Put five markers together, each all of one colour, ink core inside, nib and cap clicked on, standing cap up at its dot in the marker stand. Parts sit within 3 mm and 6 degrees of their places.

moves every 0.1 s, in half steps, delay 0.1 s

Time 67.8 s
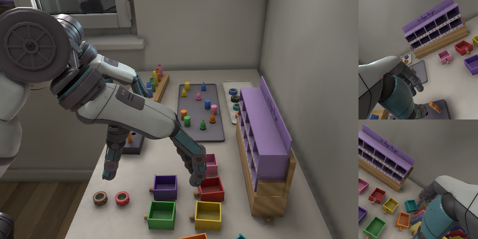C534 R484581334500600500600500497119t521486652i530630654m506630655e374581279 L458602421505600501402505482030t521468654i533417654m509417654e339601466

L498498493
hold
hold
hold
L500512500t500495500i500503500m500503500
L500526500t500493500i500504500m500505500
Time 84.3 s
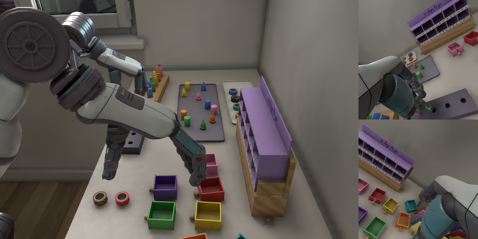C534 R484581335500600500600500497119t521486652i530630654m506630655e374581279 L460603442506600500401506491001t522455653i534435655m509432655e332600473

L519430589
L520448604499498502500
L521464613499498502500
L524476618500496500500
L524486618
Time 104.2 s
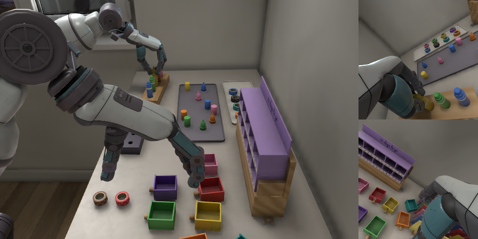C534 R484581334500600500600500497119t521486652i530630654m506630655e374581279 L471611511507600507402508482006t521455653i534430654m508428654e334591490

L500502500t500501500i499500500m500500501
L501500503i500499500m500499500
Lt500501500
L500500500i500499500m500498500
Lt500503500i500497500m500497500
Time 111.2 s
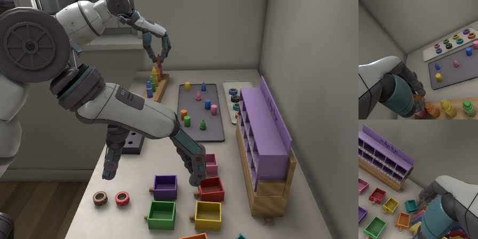C534 R484581335500600500600500497119t521486652i530630654m506630655e374581279 L476603524505600501402505478007t522456654i534431655m508427655e341585498

hold
Lt500491497i499504498m500505498
L498502499
L491506490
L484512484503500499500
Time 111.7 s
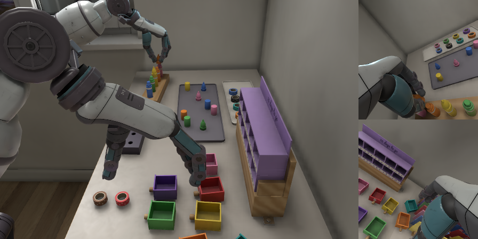C534 R484581335500600500600500497119t521486652i530630654m506630655e374581279 L475603524505600501403505478007t521456653i534431654m509427655e341585498

L486516485
L492520493503500499500
L499520497
L500522500
L502520501
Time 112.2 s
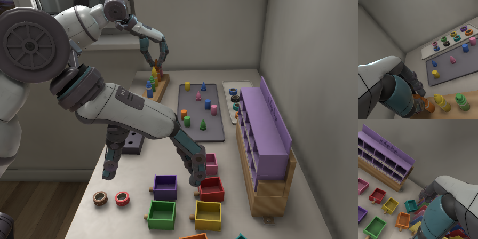C534 R484581335500600500600500497119t521486652i530630654m506630655e374581279 L473607522506600503403506478007t521456653i534431654m509427655e337587496

L500518500
L500512500
hold
hold
L500508500
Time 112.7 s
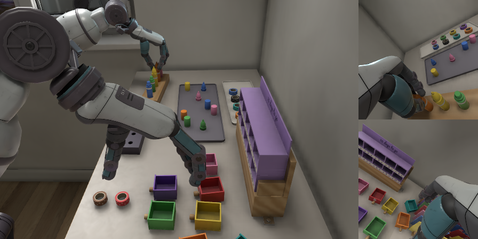C534 R484581335500600500600500497119t521486652i530630654m506630655e374581279 L473610522506600503403506478007t521456653i534431654m509427655e337588496

L500512500t501486495i499506498m500508496
L498520499t502479493i498509497m500511495
L498526499500500500500m499512495
L498530499t502479493
L498532499i498509497
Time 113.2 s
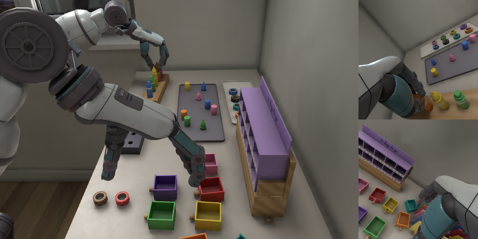C534 R484581334500600500600500497119t521486652i530630654m506630655e374581279 L473611522507600503403507478005t521455653i533432654m508426655e336588495

hold
L499528502t502484495i499506497m500509496
L499514502t501495499i500502499m500503499
L500502500t501500500i500499500m501500500
L502500501t500501500m500499500
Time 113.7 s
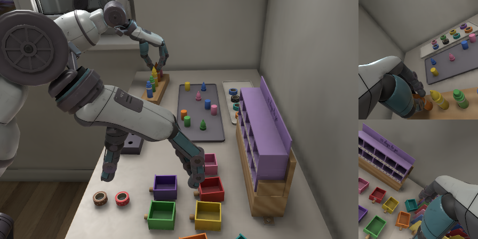C534 R484582334500600500600500497119t521486652i530630654m506630655e374581279 L473611522507600504403507478006t520455653i534432654m508425655e336588495

Lt500501500i499499500
Li500499500
Lt501503500i500496500m500497500
L500502500t501507500i500490500m500493500
Li500489500m501493500
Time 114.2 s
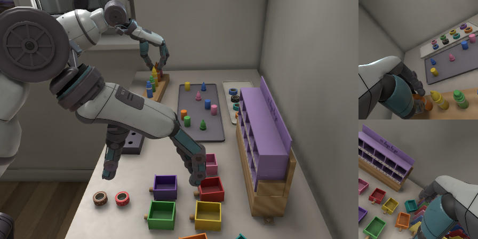C534 R484581335500600500600500497119t521486652i530630654m506630655e374581279 L473611522506600503403507478012t521458653i534429654m508423655e336588496

Lt500503500m501497500
L500492500t500501500i500498500
L500476500t500504500i500497500m500498499
L513456498t500506500i500495500m500496499
L539442492m500497500
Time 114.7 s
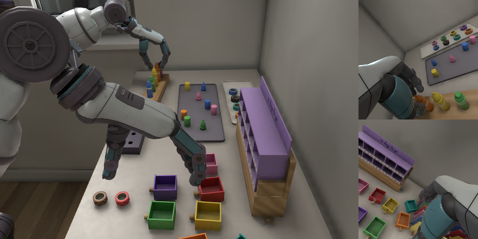C534 R484581335500600500600500497119t521486652i530630654m506630655e374581279 L473608522506600503403507478027t521465653i534418654m509417654e336587496

L569448483
L592476478497500501500
L603508476
L608526475t501500500e596486465
L605536476e592486459
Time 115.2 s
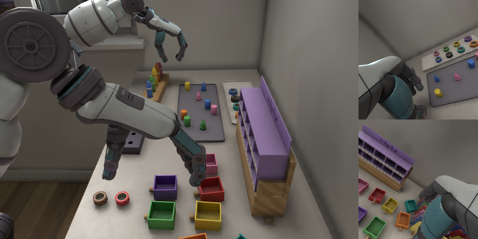C534 R484581335500600500600500497119t521486652i530630654m506630655e374581279 L493601518505600502403505478034t521469653i534415654m509415655e354582496

L601542475
L594544477501500498500
L585544480
L568540485500500500500
L548528489
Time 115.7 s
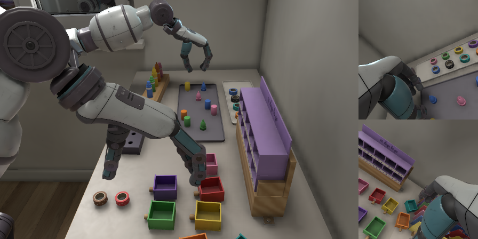C534 R484581335500600500600500497119t521486652i530630654m506630655e374581279 L516611512504600501402505478034t521469653i534415654m509415655e376577487

L528516493
L511508498
L503504499
hold
hold
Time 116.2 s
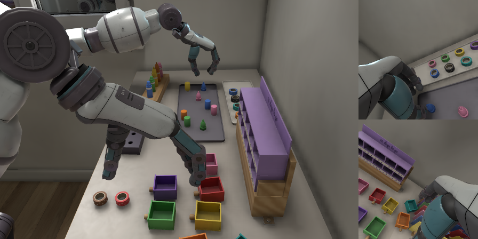C534 R484581335500600500600500497119t521486652i530630654m506630655e374581279 L522614511505600501402505478034t521469653i534415654m509415655e383574484

L498518499t500499500m500502500
L499534497t500495500i500504500m500505500
L499552497m500505500
L501556498t500496500i500504500m500504500
L500554500t500501500i500501500m500501500
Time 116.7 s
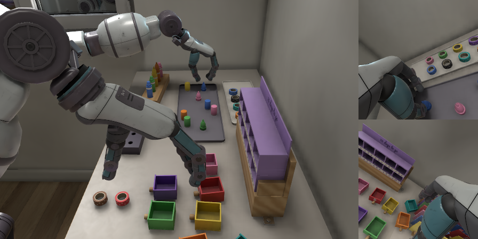C534 R484581335500600500600500497119t521486652i530630654m506630655e374581279 L522621511505600501402505478026t522465653i534418654m509419655e382575483

L498548499t500497499i500501500m500502499
L500532500t500499500m500502500
L500518500t500497500i500504500m500505500
L500506500t500497500
Lt500496500i500504500m500505500
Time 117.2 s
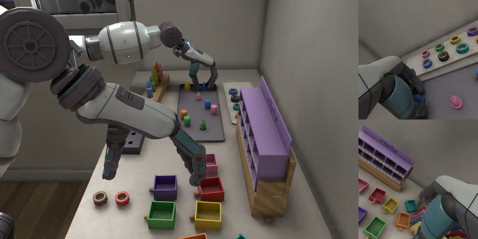C534 R484581335500600500600500497119t521486652i530630654m506630655e374581279 L522630511505600501402505478019t522462653i534421654m509424654e382576481

Li500504500m500505500
Lt499497500i500504500m500505500
Lt499501500i500504500m500500499
Li500504500m500499499
L500502500i500504500m500499500
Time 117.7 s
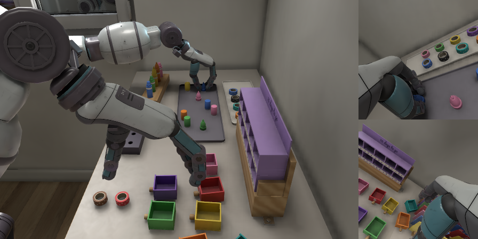C534 R484581335500600500600500497119t521486652i530630654m506630655e374581279 L522630511505600501402505478012t522460653i534427654m509428654e382576481

L496492499i500504500
L492474497i500501500
L473454491500502500500t500496499i500501499m500502499
L446440480t501495499
L418440468
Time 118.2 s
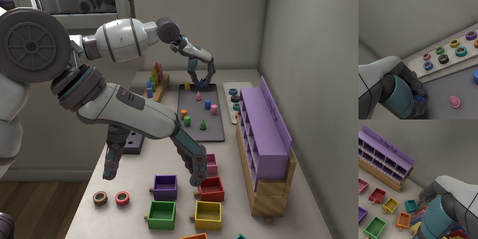C534 R485581335500600500600500497119t521486652i530630654m506630655e374581279 L518624509505600501402505479010t521460653i534431654m509428654e380578482

L405444464t500496499i499502499m500502499
L399452462t500495499
L397462461497502501500i499503500m500503499
L395466460t500494499
L395466460499502502500t500493498
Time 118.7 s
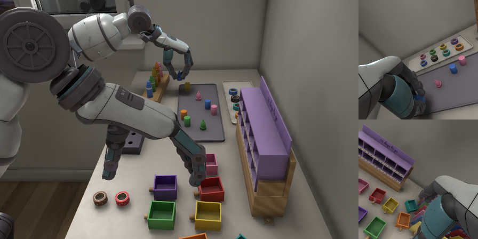C534 R484581335500600500600500497119t521486652i530630654m506630655e374581279 L495611500506600501402506480009t521458653i533431654m509428654e358587486

L399468462m499504498e420524500
L407470462i499504498m499505498e429520497
L425476471e444514498
L448482480e461506502
L470490490e480502502
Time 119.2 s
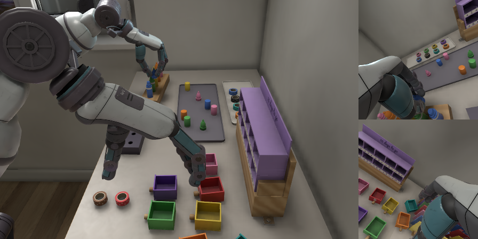C534 R484581334500600500600500497119t521486652i530630654m506630655e374581279 L472604491506600502402506480008t521458653i533432654m509428654e338593486

L489498496499502502500e493500502
L498502499
hold
hold
L492506491
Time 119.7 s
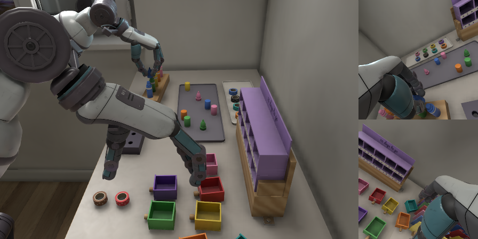C534 R484581335500600500600500497119t521486652i530630654m506630655e374581279 L470603490505600501402506481008t521458653i533432654m509428654e335593486

L485512482504500499500
L487518483505500497500
L494518492505500497500
L500520500
L500522500
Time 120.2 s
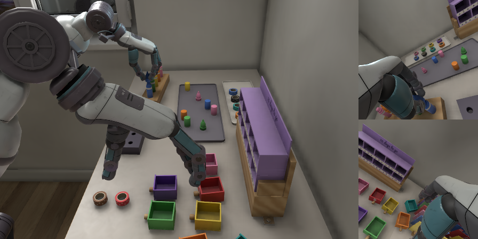C534 R484581334500600500600500497119t521486652i530630654m506630655e374581279 L468606488507600504402507481008t521458653i533432654m509428654e332595484

L500522500
L500518500
L500510500
hold
hold
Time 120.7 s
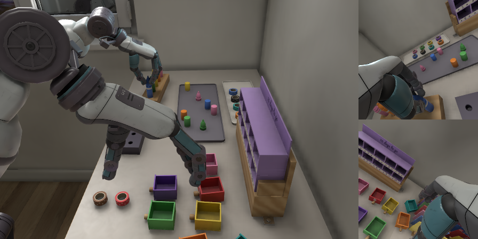C534 R484581335500600500600500497119t521486652i530630654m506630655e374581279 L468610488506600504402507481008t521458653i533432654m509428654e331595483

hold
L500506500t500488497i500505499m500507498
L498512499t500481494i499508497m500510496
L498518499t500481494
L498526499500500500500i498508497m499511494
L498530499i498507498m499512494
L498532499t503481494m499511495
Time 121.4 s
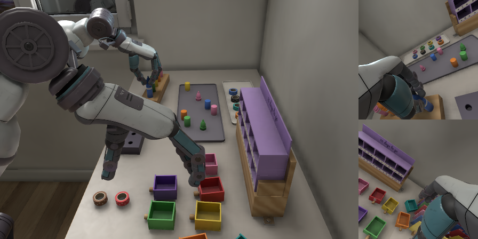C534 R484581334500600500600500497119t521486652i530630654m506630655e374581279 L468611488507600505402508481005t520457652i533434653m509428655e330596483

hold
L500528500t503486496i499505498m499509497
L499514502t501495499i500502499m500503499
L501502503t500501500i500499500m501500500
L502498501
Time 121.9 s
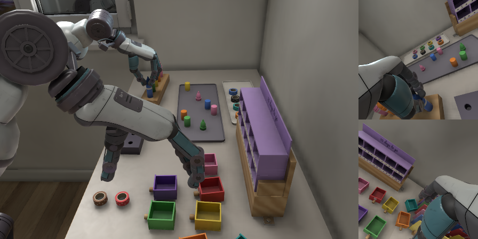C534 R484582334500600500600500497119t521486652i530630654m506630655e374581279 L467611488508600505402508481006t520456652i534434654m509427655e329596483

Lt500501500i500499500m500499500
L500500500t500501500i500499500
Lt500503500i500497500m500497500
Lt500506500i500492500m500495499
Lt501505500i500488500m500495499
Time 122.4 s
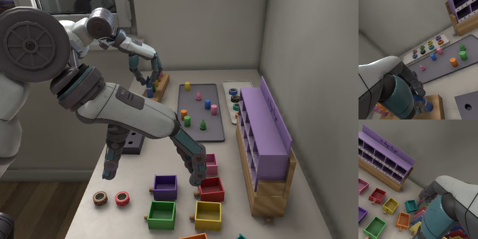C534 R484581335500600500600500497119t521486652i530630654m506630655e374581279 L468611488507600505402508481011t520459652i534431654m509425655e330596483

Lt501503501i500492501m500498500
L503498497t501502501i500495501m500498501
L507486492t501505500i500495500m500496500
L520476479t501505500i500495500m500494500
L544480458i500496500
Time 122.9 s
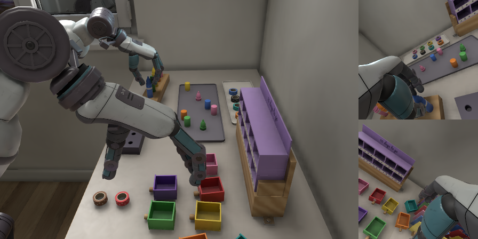C534 R484581335500600500600500497119t521486652i530630654m506630655e374581279 L468610487507600504402508481026t521466653i534419654m509419654e331596483

L563494437497500501500m500498500
L576508426
L576514424
L576518424
L574520424498500499500
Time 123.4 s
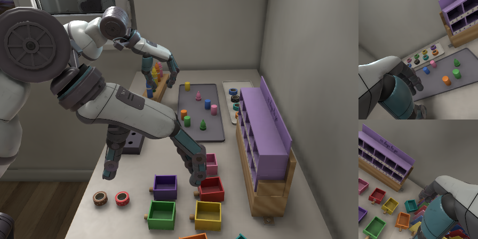C534 R485581335500600500600500497119t521486652i530630654m506630655e374581279 L483609473506600503402506481034t521469653i534415655m509415654e347596475

L576522424
L576522424497500501500
L576520424
L573516428
L565510433498502499500
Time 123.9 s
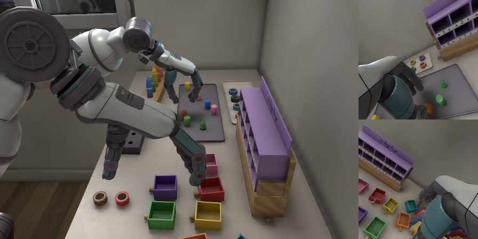C534 R484581335500600500600500497119t521486652i530630654m506630655e374581279 L502613454505600502402505481034t521469653i534415655m509415654e365594462

L555502445
L541498461
L525498475
hold
L503498499
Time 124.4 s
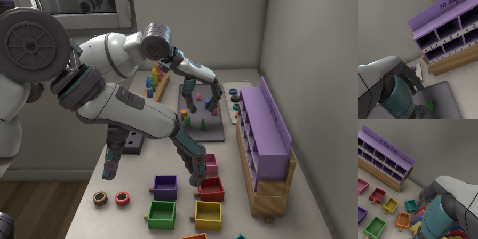C534 R484581335500600500600500497119t521486652i530630654m506630655e374581279 L515614442504600501402504482034t521469653i534415655m509415654e377590453

hold
hold
L500516500t500499500e497500514
L501534498t500496500i500504500m500504500e493500515
L500552500t500495500i500505500m500505500e489504509
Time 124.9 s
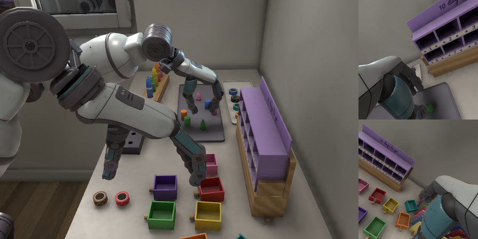C534 R484581334500600500600500497119t521486652i530630654m506630655e374581279 L515616441505600501402505482033t522469653i534415655m509415654e377590453

L501556498t500495500i500505500m500505500e490504511
L498556499t500499500i500501500m500501500e489504513
L498550499t500495499i500502499m500502499e490504509
L500528500t500499500i500503500m500503500
L499518502t500497500i500504500m500504500
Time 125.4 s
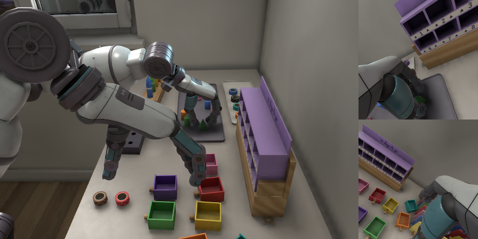C534 R484581335500600500600500497119t521486652i530630654m506630655e374581279 L516628441505600501402505482021t522462653i534421654m509421654e375591456

Lt500498501m500504501
Lt500497500i500504500m500504500
Lt500496500i500504500m500505500
Lt499495500i500504500m500505500
Li500504500m500505500
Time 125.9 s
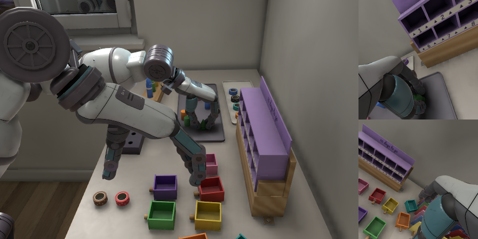C534 R484581335500600500600500497119t521486652i530630654m506630655e374581279 L515630441505600501402505482011t522459653i534427654m509427655e374591456

Lt499501500i500504500m500500499
Li500505500m500499499
L499494502t500494499i499500500m500503499
L497476503t501490498i499500499m499505499
L487456519500498500500
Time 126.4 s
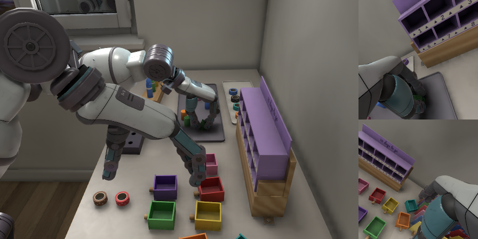C534 R484581335500600500600500497119t521486652i530630654m506630655e374581279 L515629441505600501402505482009t521458654i534430655m509427655e374591456

L470444545i500503499m500506498
L452446568
L443454580498498499500t500493498
L440462585t500492498i499503499m499507497
L439468587499498502500
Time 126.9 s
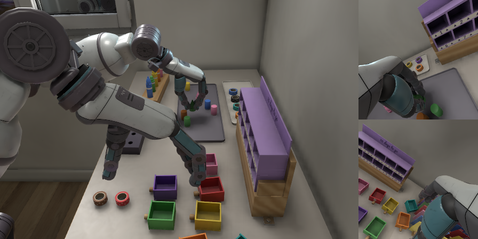C534 R484581335500600500600500497119t521486652i530630654m506630655e374581279 L505617455506600501402506480007t522456654i534430655m510427656e368592465

L439472587t500491497
L438474589499498502500
L436476590
L436476590500498500500
L438478589
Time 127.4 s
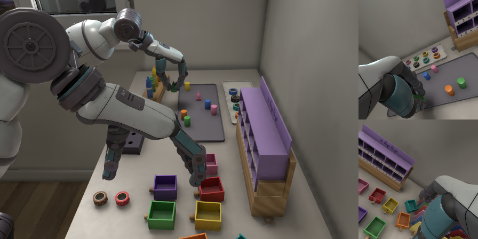C534 R484581335500600500600500497119t521486652i530630654m506630655e374581279 L490610477506600501402506479007t522456653i534430655m509428656e353592480

L438478589499498502500
L442478584
L447480575501498503500
L457486559501498503500
L471488543
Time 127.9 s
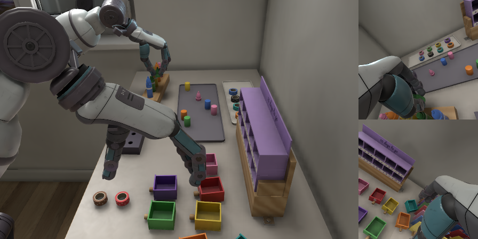C534 R484581335500600500600500497119t521486652i530630654m506630655e374581279 L475604497505600501403505477007t522456653i534430655m509428656e339589493

L483492526500498500500t499492498
hold
hold
hold
hold
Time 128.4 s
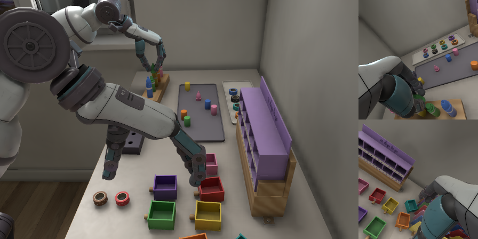C534 R484581335500600500600500497119t521486652i530630654m506630655e374581279 L472603502505600501403505476007t522456653i534430654m509428656e335588496

L492504491504500501500
L484510484506500502500
L487516483506500502500
L494518492504500501500
L499520497
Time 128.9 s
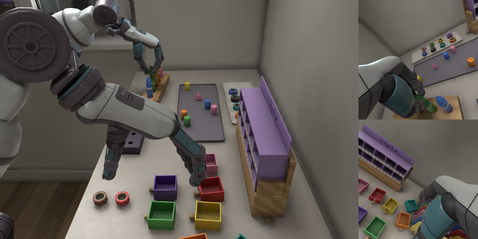C534 R484581335500600500600500497119t521486652i530630654m506630655e374581279 L470605499504600504403505476007t522456653i534430654m509428656e333589495

L499522502
L499522502
L500518500
L501512498
hold
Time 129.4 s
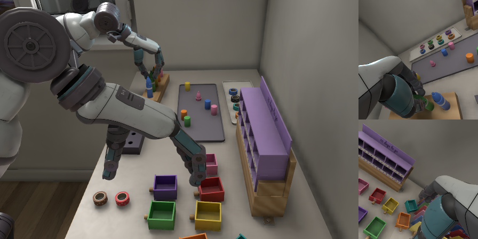C534 R484581335500600500600500497119t521486652i530630654m506630655e374581279 L470610499504600505403505477007t522456653i534430654m509428656e332590494

hold
hold
L500506500t499486496i499505498m499510496
L498512499t500479493i498509497m499513494
L498520499
L498526499t501480493
